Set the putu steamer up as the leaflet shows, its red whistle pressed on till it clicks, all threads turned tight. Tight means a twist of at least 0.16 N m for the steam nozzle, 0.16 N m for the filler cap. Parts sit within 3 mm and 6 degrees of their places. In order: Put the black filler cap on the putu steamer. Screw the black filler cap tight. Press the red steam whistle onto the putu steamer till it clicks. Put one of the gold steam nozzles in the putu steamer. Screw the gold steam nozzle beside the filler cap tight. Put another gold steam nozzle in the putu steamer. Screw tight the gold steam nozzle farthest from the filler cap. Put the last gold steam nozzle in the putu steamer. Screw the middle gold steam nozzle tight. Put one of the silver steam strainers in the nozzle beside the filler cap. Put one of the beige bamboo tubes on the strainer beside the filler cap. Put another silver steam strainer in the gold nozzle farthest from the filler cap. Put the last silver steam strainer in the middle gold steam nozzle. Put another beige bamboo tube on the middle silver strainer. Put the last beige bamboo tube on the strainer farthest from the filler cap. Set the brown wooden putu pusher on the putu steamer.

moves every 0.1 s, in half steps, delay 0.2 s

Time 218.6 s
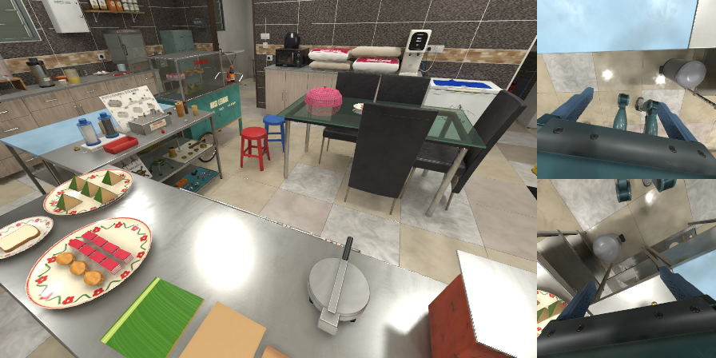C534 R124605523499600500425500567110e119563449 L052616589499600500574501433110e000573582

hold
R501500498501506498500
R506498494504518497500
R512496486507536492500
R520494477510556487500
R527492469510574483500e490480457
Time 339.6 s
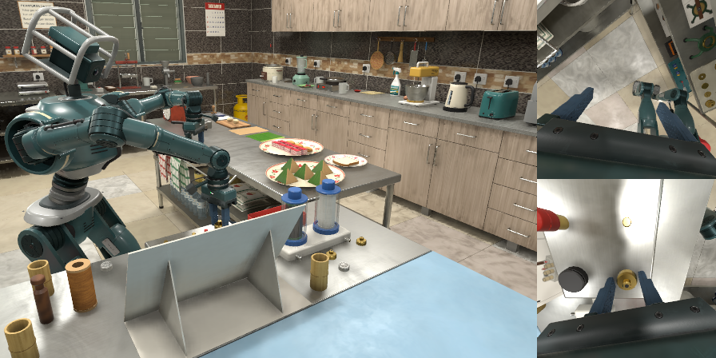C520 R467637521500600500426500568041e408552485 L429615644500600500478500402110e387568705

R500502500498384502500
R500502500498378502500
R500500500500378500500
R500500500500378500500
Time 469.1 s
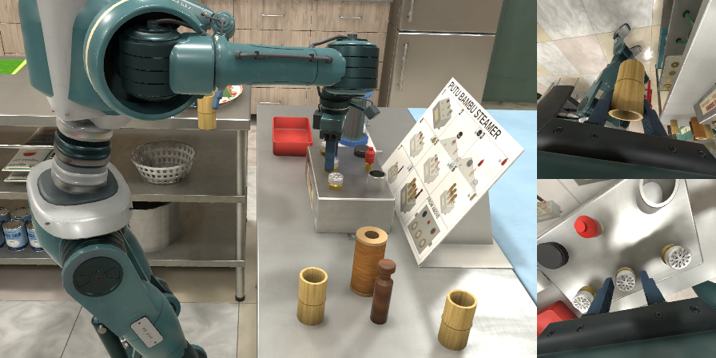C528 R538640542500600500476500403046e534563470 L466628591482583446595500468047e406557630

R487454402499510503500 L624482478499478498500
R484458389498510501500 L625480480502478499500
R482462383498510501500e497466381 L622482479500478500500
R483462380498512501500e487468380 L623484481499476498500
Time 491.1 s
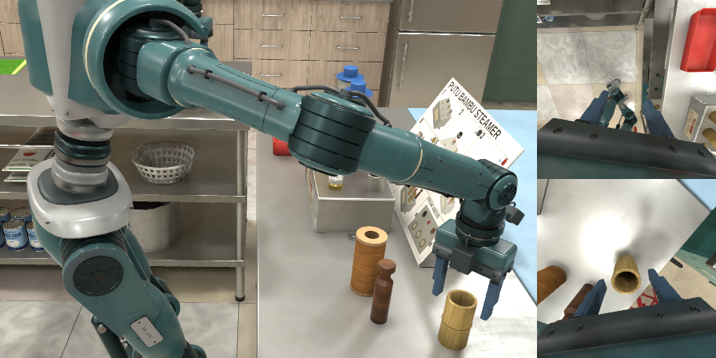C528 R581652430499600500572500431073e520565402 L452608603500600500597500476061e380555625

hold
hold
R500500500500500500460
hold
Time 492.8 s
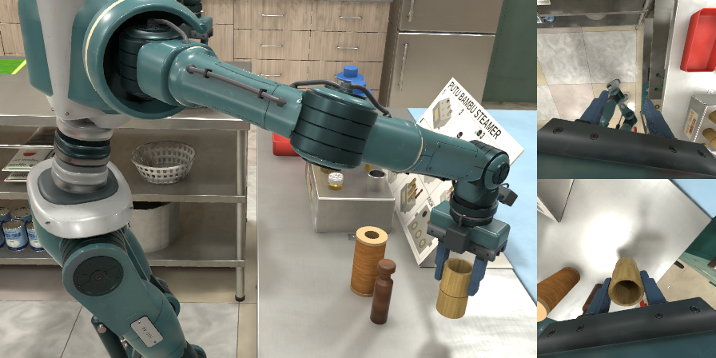C528 R579640442500600500572500431047e520560402 L452608603500600500597500476061e380555625

R482430606
R475436609
R465444608503500501500
R445462604
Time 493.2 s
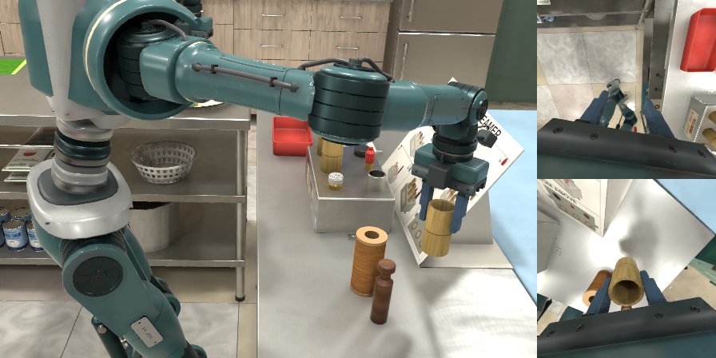C528 R575625464500600499572500431047e526555410 L452608603500600500597500476061e380555625

R425482598e517486534
R413494594500500500500e518486539
R410498593
R411500590
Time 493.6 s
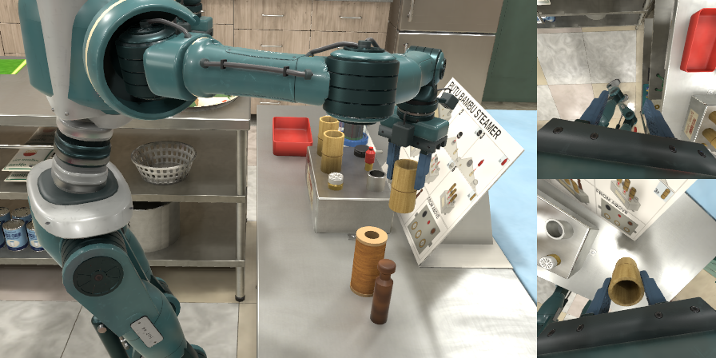C528 R560620485500600500572500431047e530552418 L452608603500600500597500476061e380555625

R411500590
R413500587
R420500580e516490570
R441500559
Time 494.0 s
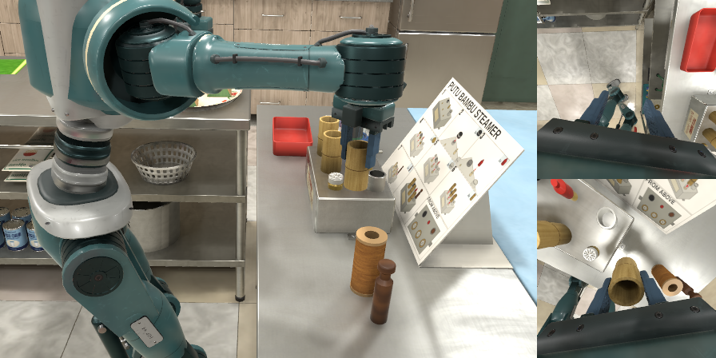C528 R541620504500600499572499431047e534552431 L452608603500600500597500476061e380555625

R463500538
R481500519
hold
hold
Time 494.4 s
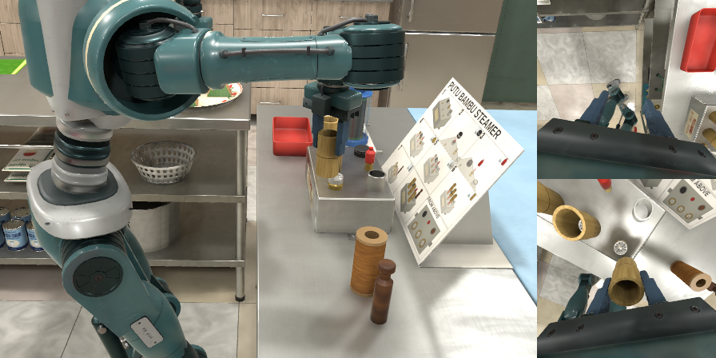C528 R532620514500600499572500431047e536550440 L452608603500600500597500476061e380555625

hold
hold
R511504510
R520508520
R529514531
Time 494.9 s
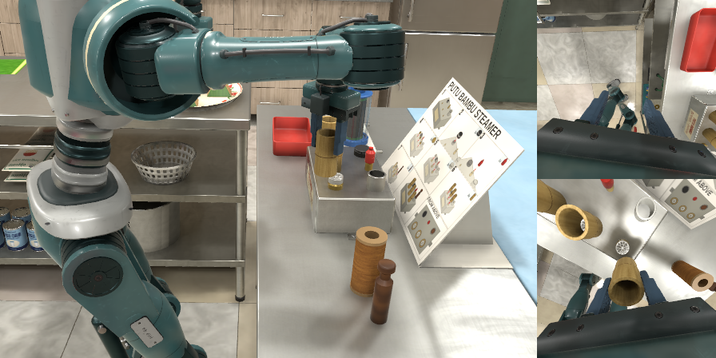C528 R532620514500600500572500431047e536551441 L452608603500600500597500476061e380555625

R533516533
R524518523
R511518510
R502520503
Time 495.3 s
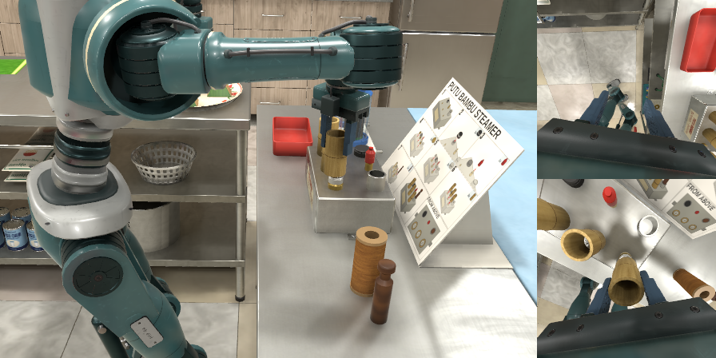C528 R538623520499600499572500431047e537553447 L452608603500600500597500476061e380555625

R500520500
R500526500
R500530500
R500530500
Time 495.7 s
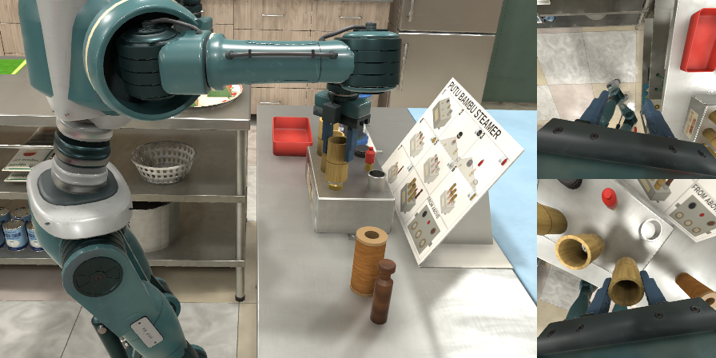C528 R539628521500600500572500431047e537556448 L452608603500600500597500476061e380555625

R500526500
R499516498
hold
hold
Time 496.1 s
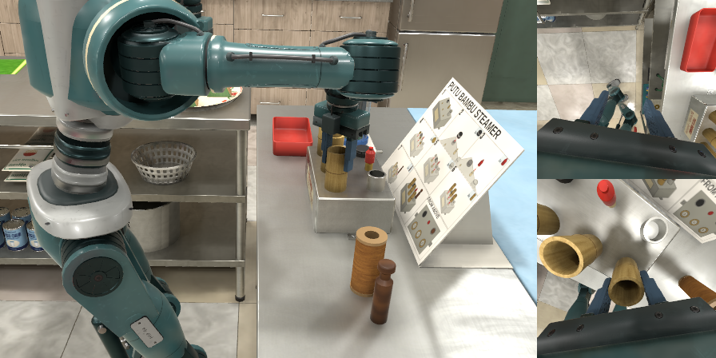C528 R539632521500600500572500431047e537558448 L451608603500600500597500476061e380555625

R499508498500500500514
hold
hold
hold
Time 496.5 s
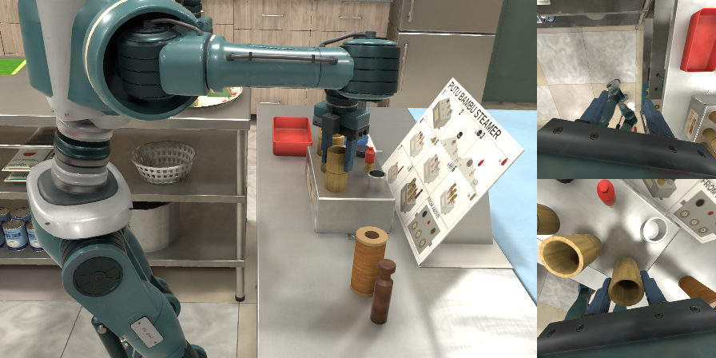C528 R538633521500600500572500431057e537558448 L451608603500600500597500476061e380555625

R500490500
R501474502
R502452499
R501430494
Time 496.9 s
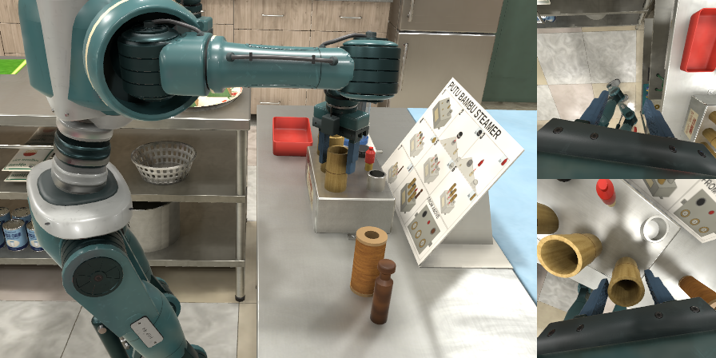C528 R539631521500600500572500431061e537557448 L452608603500600500597500476061e380555625

R504432469500498500495
R511458429500494500500
R518484394498490501500e483490399
R522496379498488501500e473494387
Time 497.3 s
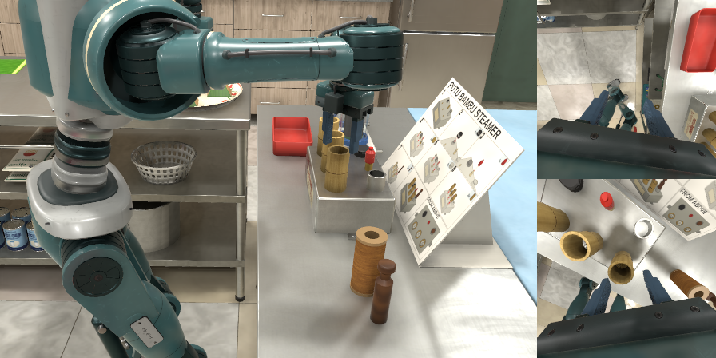C528 R540619513500600500574500432056e536552439 L451608603500600500597500476061e380555625

R520500376500488500500e462500384
R520500376500490500500
R520506376498490501500
R522516374498488501500
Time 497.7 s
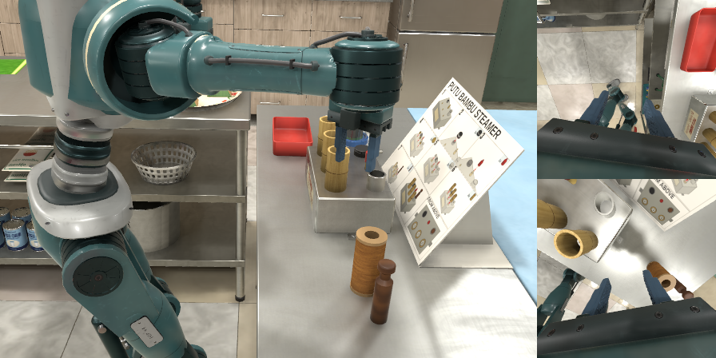C528 R544618487501600501579500439056e528552414 L451608603500600500597500476061e380555625

R519528378498488501500
R519540381498488501500
R518548387498488501500
R518548394500490500500
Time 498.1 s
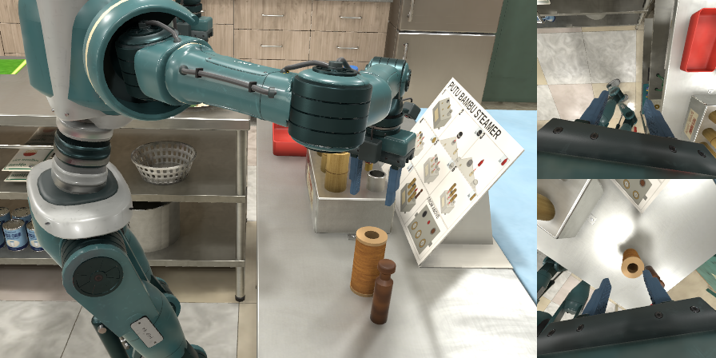C528 R549624461500600500584500446056e514556395 L452608603500600500597500476061e380555625

R515540412500492500500
R511526439499494498500
R506514468497496499500
R502506489
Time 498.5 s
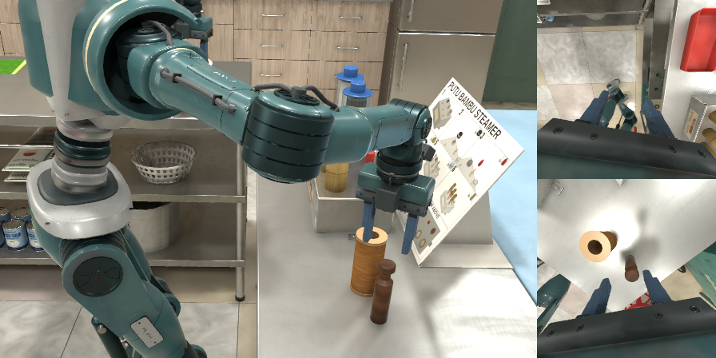C528 R552632443500600500587500451056e504559387 L452608603500600500597500476061e380555625

hold
R500500500
hold
R498506501
R499518503
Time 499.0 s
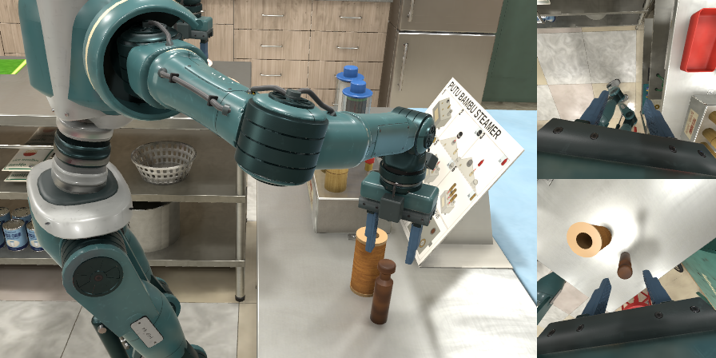C528 R552633441500600499588500452056e504559387 L452608603500600500597500476061e380555625

R498536504
R499556503
R500568500
R500570500e521504515
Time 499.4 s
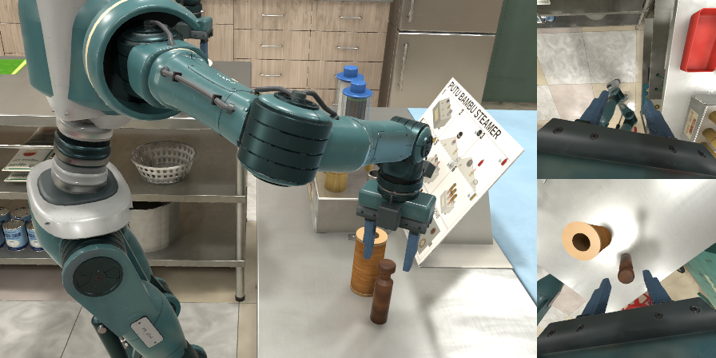C528 R552640442500600499588500452056e506560388 L451608603500600500597500476061e380555625

R500558500e520502516
R500540500
R497524499
R500510500
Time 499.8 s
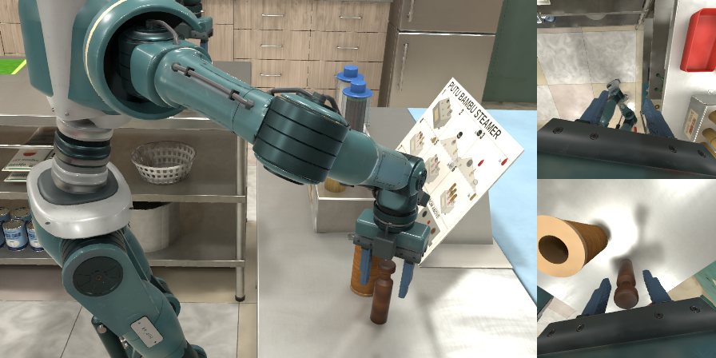C528 R552652442500600499587500451056e510561392 L452608603500600500597500476061e380555625

hold
hold
R500498500500500500460
hold
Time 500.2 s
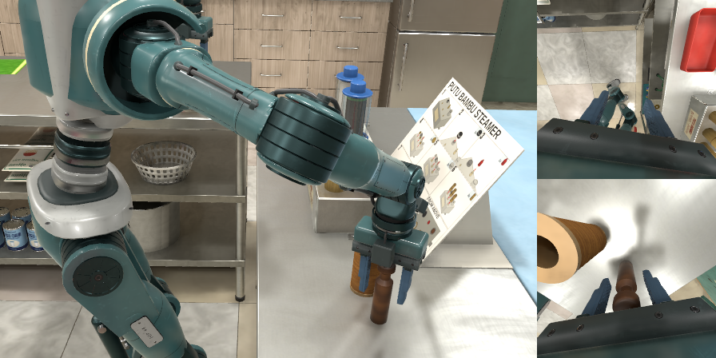C528 R552654442500600500587500451056e510561392 L452608603500600500597500476061e380555625

hold
hold
hold
hold
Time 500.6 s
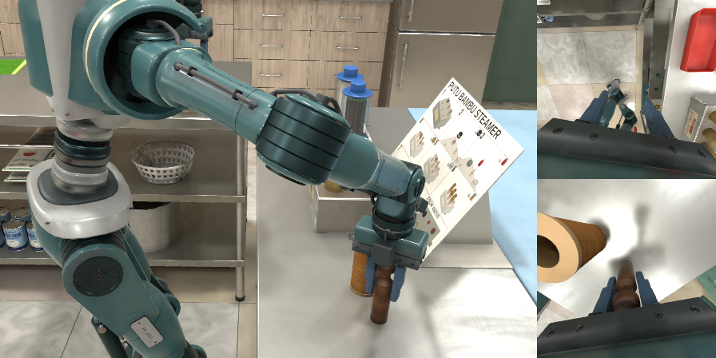C528 R552654442500600500587500451030e510561392 L452608603500600500597500476061e380555625

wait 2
R500484500
R502464503
R516436518
R530414533
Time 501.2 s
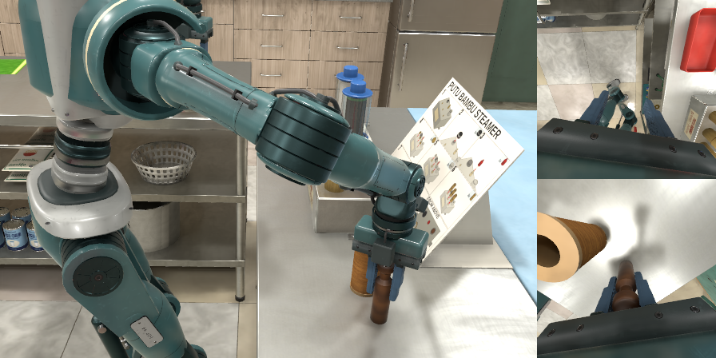C528 R552651442500600499587500451029e509561391 L452608603500600500597500476061e380555625

R545402547
R552402555500500500500
R554406565e546470549
R549416576
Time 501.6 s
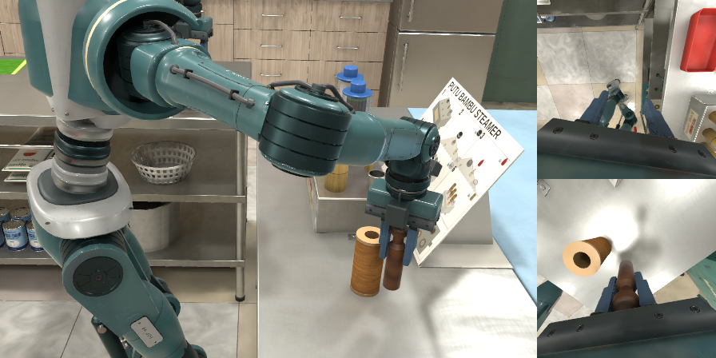C528 R559633449500600500588500452029e514557395 L452608603500600500597500476061e380555625

R538440597
R525468613
R515488623
R506496629
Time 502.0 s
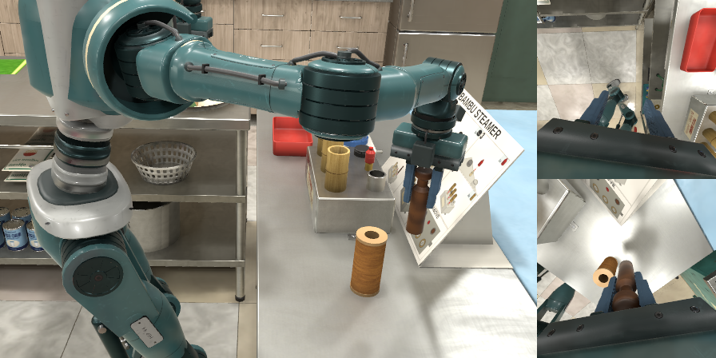C528 R568618467500600500588500452029e526552410 L451608603500600500597500476061e380555625

R490500625
R471500621
R454498610e519490578
R444500595502500499500
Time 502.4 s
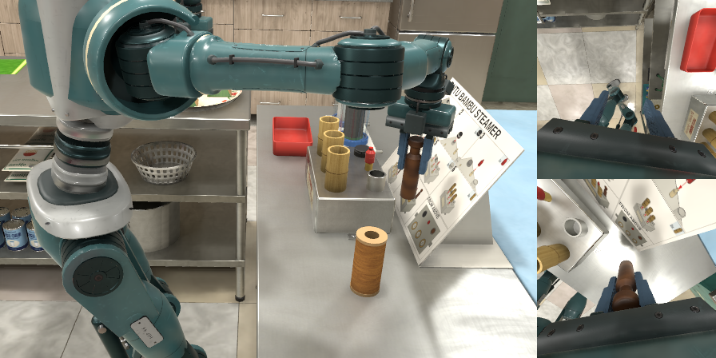C528 R568617494499600499588500452029e534551431 L452608603500600500597500476061e380555625

R453500568
R468500542
R486500519
R496500505
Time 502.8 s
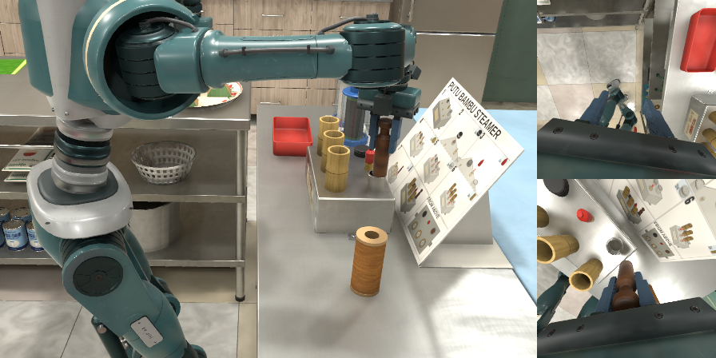C528 R557617512500600500588500452029e536550441 L451608603500600500597500476061e380555625

hold
hold
hold
R506504513
R516510528
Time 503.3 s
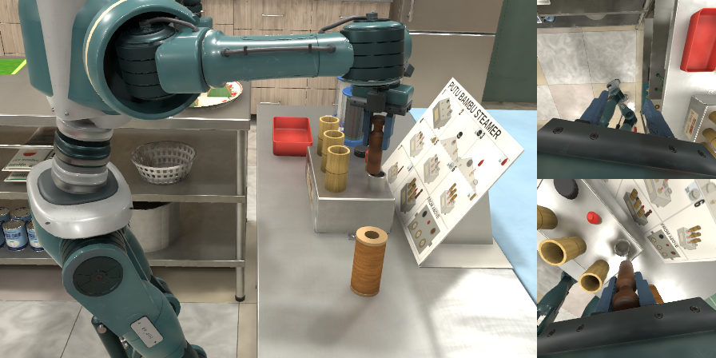C528 R556617513500600500588500452029e536550442 L452608603500600500597500476061e380555625

R520514539
R520516539
R513518525
R506520510
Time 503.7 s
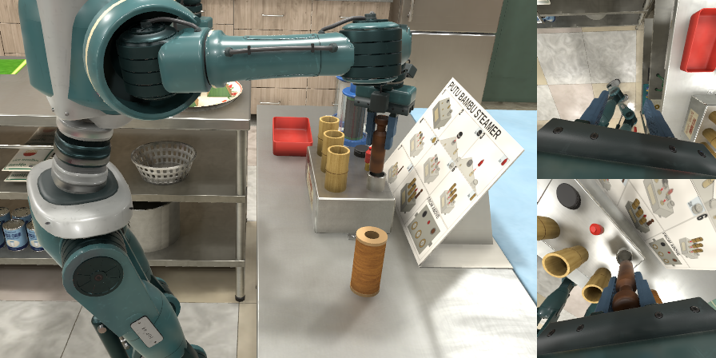C528 R560620520499600500588500452029e537552450 L452608603500600500597500476061e380555625

R503518501
R500516500
R500510500
hold
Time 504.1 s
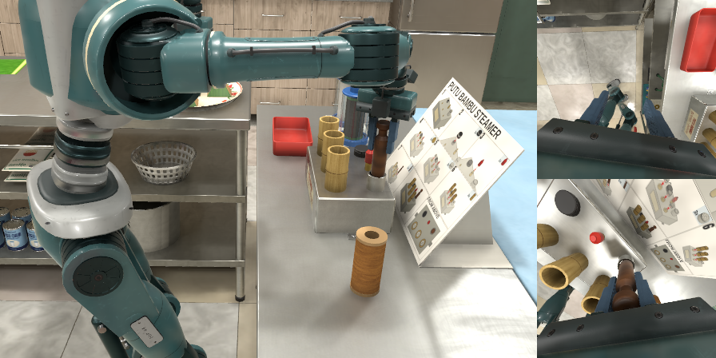C528 R561623521499600500588500452029e537554452 L452608603500600500597500476061e380555625

R500500500
hold
R500502500
R500510500
R500520500
R500526500
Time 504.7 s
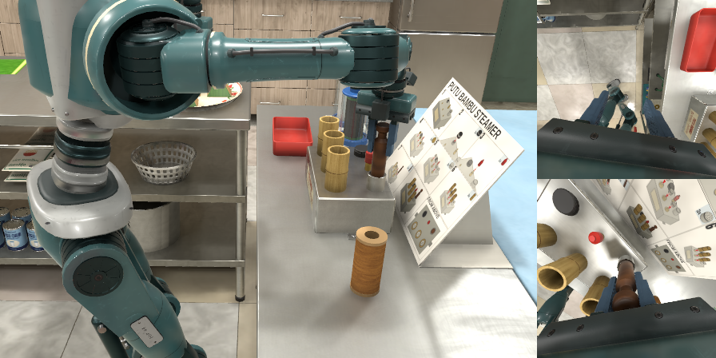C528 R561624522500600500588500452029e537555452 L452608603500600500597500476061e380555625

R500530500
R500526500
R500520500
hold
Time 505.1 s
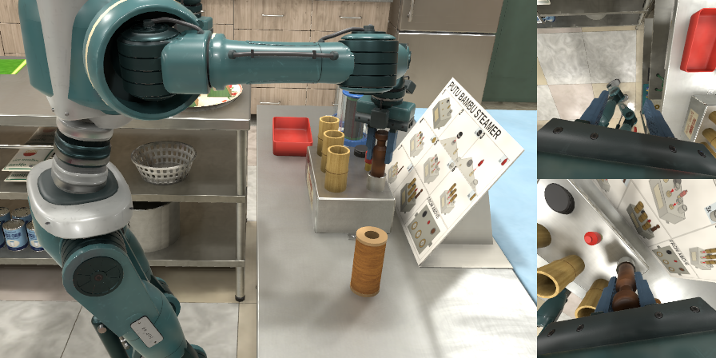C528 R561630521499600500588500452029e537558453 L452608603500600500597500476061e380555625

hold
hold
R500508500500500500515
hold
hold
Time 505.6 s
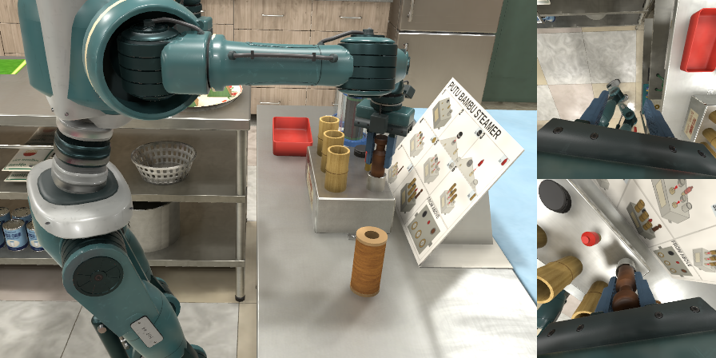C528 R561631522499600500588500452029e537558453 L451608603500600500597500476061e380555625

hold
R500488500
R500472500
R500448500
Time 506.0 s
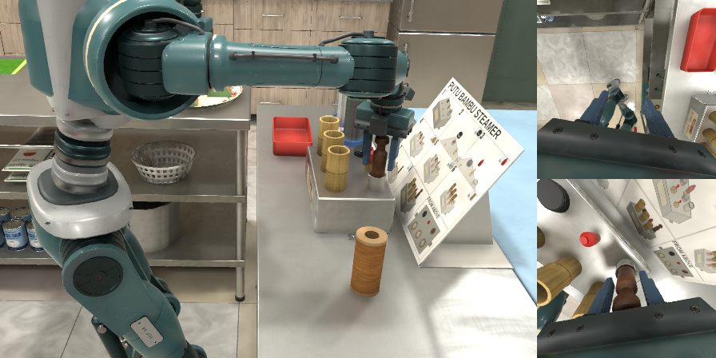C528 R561632522499600500588500452044e537558453 L451608603500600500597500476061e380555625

R500424500
R496408500500494500540
R485404502498484501540e495448496
R467402504494462502540
